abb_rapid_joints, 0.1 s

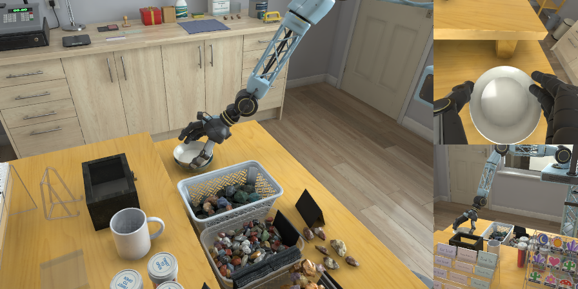R joints -20 82 26 83 141 17 -113, 667 615 73, 23 68 -69, 97 -21 11, 114, tips 0 -76 175, 30 60 179, 0 60 179, -30 85 176. Torso joints 763. Camera -246 899 767, 75 -32 -57, -39 -92 0
MoveAbsJ [-20.0,81.9,25.5,82.9,141.2,17.3,-113.2], vmax, fine, tool0;
g_MoveTo 113.5;
Set_thumb [0.0,-76.4,175.2];
Set_index [30.3,60.4,178.6];
Set_middle [0.0,60.4,178.6];
Set_ring [-30.3,85.3,175.5];
Set_torso [763.4];

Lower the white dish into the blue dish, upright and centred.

MoveAbsJ [-20.0,83.2,25.7,82.0,141.7,17.5,-114.3], vmax, fine, tool0;
g_MoveTo 114.6;
Set_thumb [0.0,-76.4,175.7];
Set_index [30.3,60.4,178.4];
Set_middle [0.0,60.4,178.4];
Set_ring [-30.3,86.2,175.6];
